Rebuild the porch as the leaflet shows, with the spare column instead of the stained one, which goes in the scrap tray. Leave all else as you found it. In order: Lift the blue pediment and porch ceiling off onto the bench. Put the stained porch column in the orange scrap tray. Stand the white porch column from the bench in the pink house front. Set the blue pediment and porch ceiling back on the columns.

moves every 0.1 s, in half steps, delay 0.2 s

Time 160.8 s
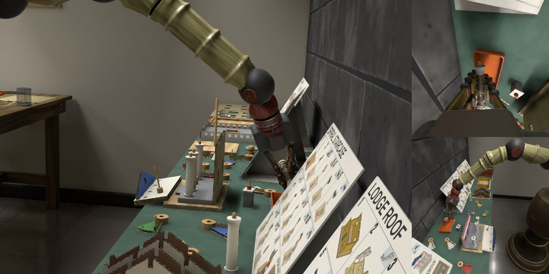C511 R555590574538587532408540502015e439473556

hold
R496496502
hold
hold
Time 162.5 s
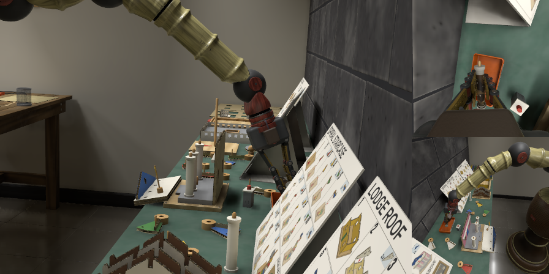C511 R555597578540590486409538485015e439476576

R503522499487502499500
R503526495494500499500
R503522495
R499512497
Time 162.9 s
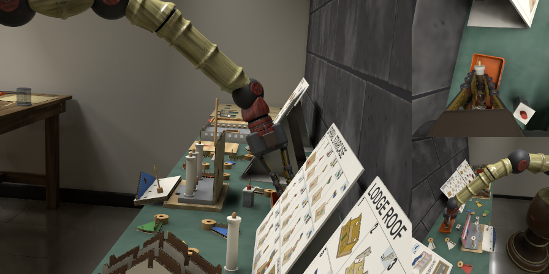C511 R556602579541588476409537482015e440483580

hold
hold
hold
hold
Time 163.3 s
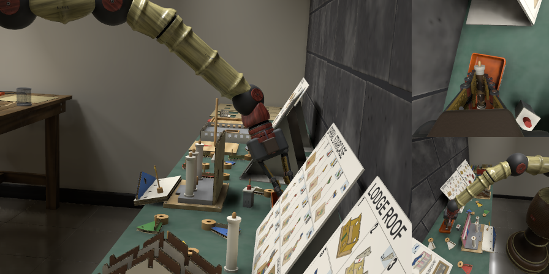C511 R556604579541588476409538482015e440485580

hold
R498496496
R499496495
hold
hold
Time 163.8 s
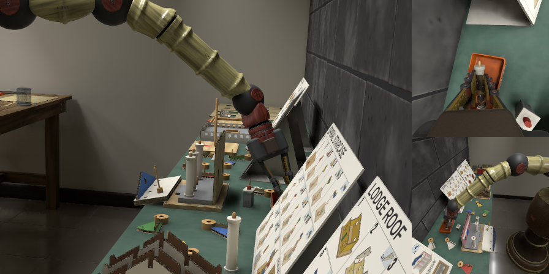C511 R557604578541588476409538482015e440485580

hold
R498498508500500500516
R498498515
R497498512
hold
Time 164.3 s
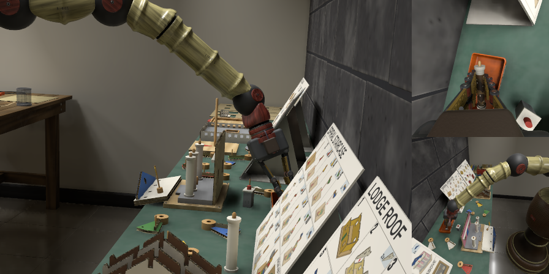C511 R557604580541588476409538482016e440486581

hold
hold
hold
R494476503500500500506
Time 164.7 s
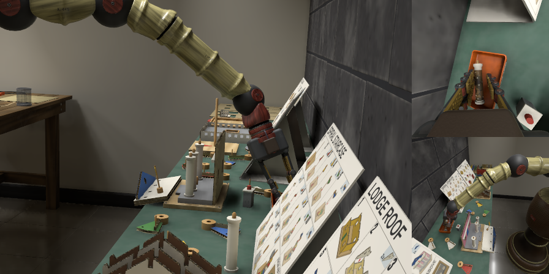C511 R557604580541588476409538482031e440486581

R488452505
R486420508504496498500
R480404507508490498500
R481390509515484495500
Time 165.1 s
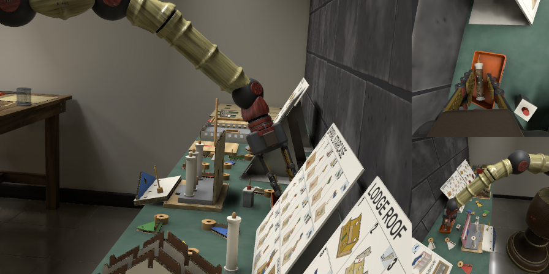C511 R555596582542588477410538481031e438477581

R481386509518478492500
R479384504519476488500
R475386495518478485500
R462398473514482480500
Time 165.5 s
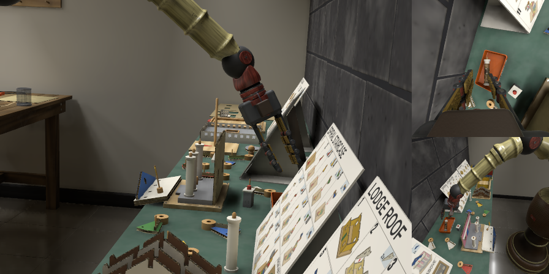C511 R551574584550586493416547473037e430454576

R453414449508486479500
R453446438503492483500
R462476438497498489500
R469494442495502492500
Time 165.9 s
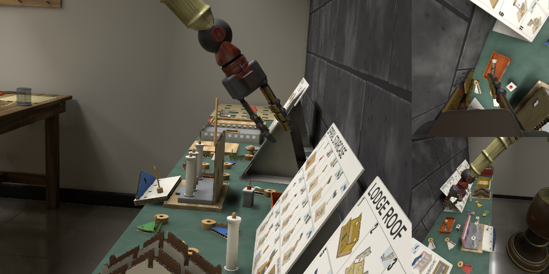C511 R543556576562579504426560469037e418435567

R473496452495502492500
R477494461496502495500
R478496466495504497500
R482496471495504497500
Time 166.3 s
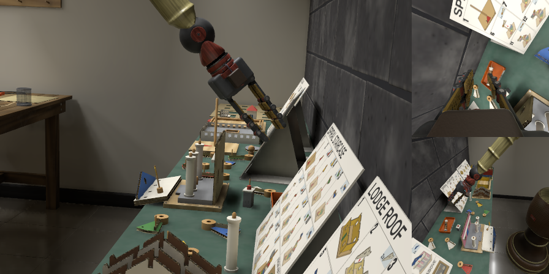C511 R537556566566575501429562467037e415431563

R483498474492504498500
R484498472492504498500
R484498472492506498500
R484500472492506498500
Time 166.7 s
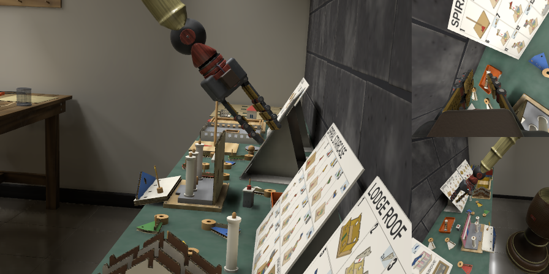C511 R534556561567574499430563466037e413430561

R480502467492504498500
R466502447488506497500
R455502431482508494500
R448502418477510496500
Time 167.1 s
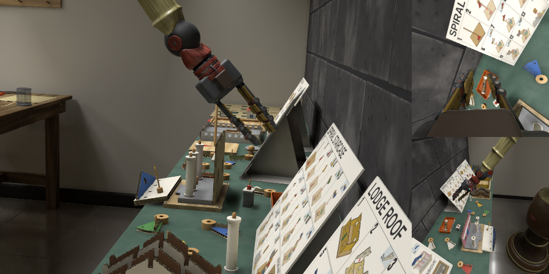C511 R531556554568573492430562465037e412428560

R444504406472512497500
R442504398467516501500
R439510399465516505500
R446512406463516508500
